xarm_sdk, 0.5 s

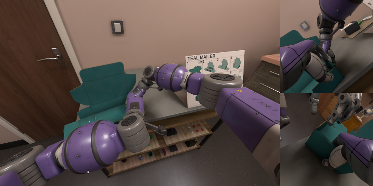R 575 -94 857, 10 5 -99, -35 94 1, 6, tips 15 40 123, 20 61 124, 4 60 122, -12 58 120. L 480 -91 939, 43 -9 -90, -88 18 -44, 38, tips 15 -17 124, 21 -78 125, 4 -62 125, -12 -78 122. Base. Head -14 40. Camera 171 -21 1312, 74 -19 -64, -25 -97 0
right.set_servo_cartesian([575.0, -93.7, 856.7, 179.5, 6.2, -159.4])
right.set_gripper_position(52)
right.move_thumb(14.7, 39.7, 123.3)
right.move_index(20.1, 61.0, 123.6)
right.move_middle(3.9, 60.0, 122.0)
right.move_ring(-11.9, 58.5, 119.9)
left.set_servo_cartesian([480.2, -91.4, 939.5, -153.7, -0.4, -101.4])
left.set_gripper_position(340)
left.move_thumb(14.6, -16.6, 124.1)
left.move_index(21.0, -77.6, 125.4)
left.move_middle(4.3, -62.4, 124.9)
left.move_ring(-12.4, -77.8, 121.6)
base.move(0.0, 0.0, 0.0)
head.move(-14.3, 40.0)

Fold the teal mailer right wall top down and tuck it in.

right.set_servo_cartesian([574.8, -92.8, 898.3, 179.7, 6.0, -160.9])
right.set_gripper_position(350)
right.move_thumb(14.6, 17.5, 123.9)
right.move_index(20.1, 80.1, 125.1)
right.move_middle(3.9, 77.5, 124.6)
right.move_ring(-11.9, 74.3, 121.4)
left.set_servo_cartesian([468.6, 10.1, 944.6, -172.9, -1.2, -95.6])
left.set_gripper_position(409)
left.move_thumb(14.7, -16.3, 124.2)
left.move_index(21.0, -77.2, 125.3)
left.move_middle(4.2, -77.6, 125.0)
left.move_ring(-12.4, -78.0, 121.6)
base.move(-0.1, -0.1, 0.0)
